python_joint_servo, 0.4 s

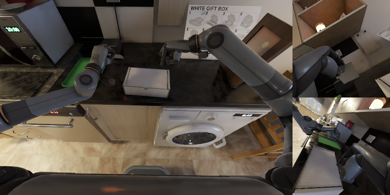R joints 44 61 -27 115 96 -54 -8, 568 -71 135, 6 39 -92, 47 80 37, 0, tips 24 43 81, 23 47 124, 6 43 75, -13 40 67. L joints 31 76 -51 118 -46 -43 125, 627 178 140, 85 -21 -49, -50 1 -87, 0, tips 16 -42 122, 24 -52 125, 6 -53 123, -14 -43 57. Torso joints 606. Base. Head 1 52. Camera 125 1 439, 61 1 -79, 1 -100 0
right.servo_j([0.771, 1.060, -0.477, 2.016, 1.675, -0.951, -0.132])
right.gripper.move(0.000)
right.move_thumb(0.024, 0.043, 0.081)
right.move_index(0.023, 0.047, 0.124)
right.move_middle(0.006, 0.043, 0.075)
right.move_ring(-0.013, 0.040, 0.067)
left.servo_j([0.538, 1.332, -0.884, 2.057, -0.805, -0.742, 2.177])
left.gripper.move(0.000)
left.move_thumb(0.016, -0.042, 0.122)
left.move_index(0.024, -0.052, 0.125)
left.move_middle(0.006, -0.053, 0.123)
left.move_ring(-0.014, -0.043, 0.057)
torso.move(0.606)
base.move(0.000, 0.000, 0.000)
head.move(0.014, 0.914)

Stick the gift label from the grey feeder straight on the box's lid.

right.move_thumb(0.024, 0.044, 0.081)
right.move_index(0.023, 0.047, 0.123)
left.servo_j([0.525, 1.199, -0.984, 2.241, -0.866, -0.964, 1.991])
left.move_thumb(0.021, -0.067, 0.109)
left.move_index(0.023, -0.035, 0.117)
left.move_middle(0.006, -0.042, 0.117)
left.move_ring(-0.013, -0.043, 0.057)
